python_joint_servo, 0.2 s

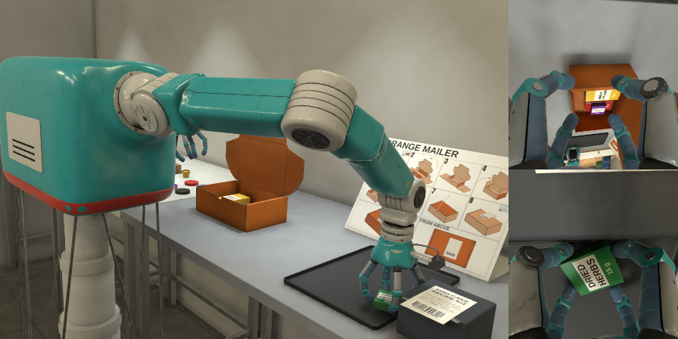R joints 25 95 -58 90 97 -56 -127, 328 -612 21, 0 1 -100, -62 78 0, 61, tips 0 -38 123, 37 0 123, 0 37 123, -37 0 123. L joints 45 44 -29 110 73 -97 -79, 453 183 166, 13 -34 -93, 73 66 -14, 56, tips 0 35 123, 35 0 123, 0 -35 123, -35 0 123. Torso joints 509. Base. Camera -454 -991 448, 70 68 -21, 71 -71 4
right.servo_j([0.441, 1.649, -1.009, 1.568, 1.698, -0.973, -2.222])
right.gripper.move(0.061)
right.move_thumb(0.000, -0.038, 0.123)
right.move_index(0.037, 0.000, 0.123)
right.move_middle(0.000, 0.037, 0.123)
right.move_ring(-0.037, 0.000, 0.123)
left.servo_j([0.789, 0.760, -0.504, 1.928, 1.270, -1.688, -1.385])
left.gripper.move(0.056)
left.move_thumb(0.000, 0.035, 0.123)
left.move_index(0.035, 0.000, 0.123)
left.move_middle(0.000, -0.035, 0.123)
left.move_ring(-0.035, 0.000, 0.123)
torso.move(0.509)
base.move(0.000, 0.000, 0.000)

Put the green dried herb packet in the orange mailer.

right.servo_j([0.438, 1.644, -1.010, 1.563, 1.695, -0.968, -2.224])
right.move_thumb(0.000, -0.037, 0.123)
right.move_index(0.038, 0.000, 0.124)
right.move_middle(0.000, 0.038, 0.123)
left.gripper.move(0.057)
left.move_index(0.036, 0.000, 0.123)
